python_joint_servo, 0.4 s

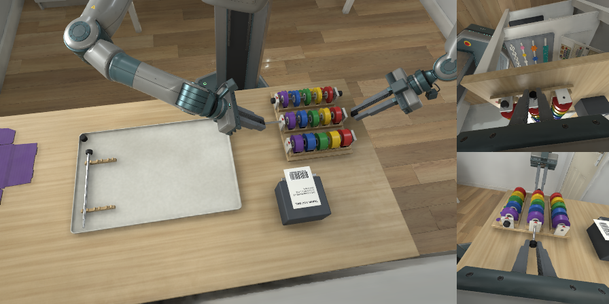R joints 75 11 -90 93 -71 48 -47, 479 217 45, -32 69 -64, 91 42 0, 18. L joints 24 112 -68 112 -20 42 68, 341 516 40, 28 -61 -74, 91 41 0, 19. Torso joints 653. Base. Camera 948 240 786, -42 -11 -90, -29 96 2
right.servo_j([1.305, 0.199, -1.573, 1.624, -1.241, 0.840, -0.824])
right.gripper.move(0.018)
left.servo_j([0.420, 1.952, -1.188, 1.954, -0.357, 0.736, 1.189])
left.gripper.move(0.019)
torso.move(0.653)
base.move(0.000, 0.000, 0.000)

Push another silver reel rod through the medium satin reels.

right.servo_j([1.306, 0.177, -1.579, 1.619, -1.253, 0.828, -0.806])
right.gripper.move(0.000)
left.gripper.move(0.000)
